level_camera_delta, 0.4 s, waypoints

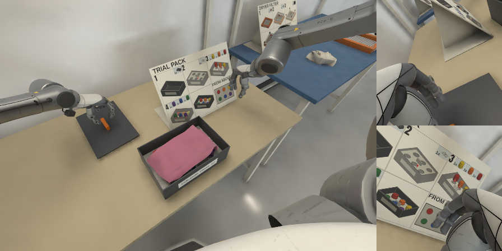R 210 482 593, 0 100 0, -33 0 94, 40, tips 14 23 134, 26 79 136, 7 78 135, -11 44 71. L -363 563 506, 0 100 0, -64 0 -77, 37, tips 14 -24 134, 25 -77 135, 7 -78 136, -11 -43 71. Base. Head -20 50. Camera 658, 0 77 64, 100 0 0

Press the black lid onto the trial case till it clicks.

R500500500t500500500r500500500 L471526525500522499499t500500500i500500500 B500500500 E500500
